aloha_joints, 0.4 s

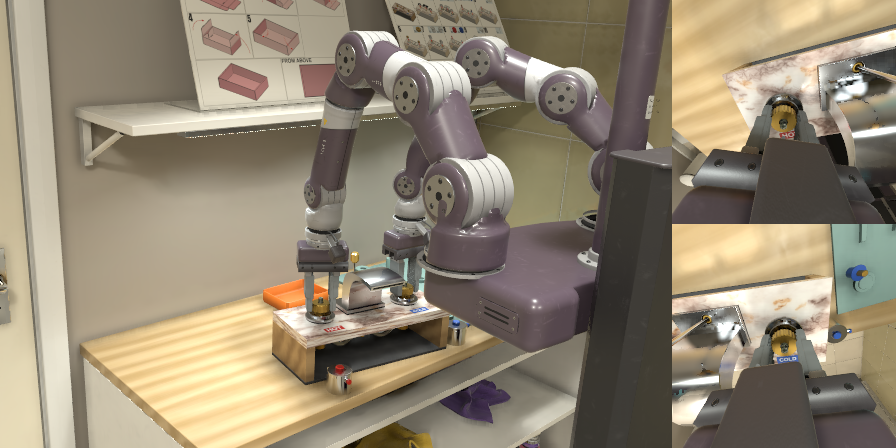R joints -27 44 17 100 0 19 28, 409 -14 127, 0 0 -100, -1 -100 0, 34. L joints 0 35 29 99 0 16 -27, 422 188 127, 0 0 -100, -47 -88 0, 35. Torso joints 862. Base. Camera -652 937 686, 78 -56 -29, -58 -82 4
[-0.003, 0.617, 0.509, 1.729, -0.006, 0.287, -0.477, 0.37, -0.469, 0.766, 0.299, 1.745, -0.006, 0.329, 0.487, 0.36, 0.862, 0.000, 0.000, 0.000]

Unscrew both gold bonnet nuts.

[-0.003, 0.622, 0.506, 1.720, -0.009, 0.308, 0.401, 0.00, -0.467, 0.758, 0.312, 1.738, 0.004, 0.338, -0.399, 0.00, 0.862, 0.000, 0.000, 0.000]
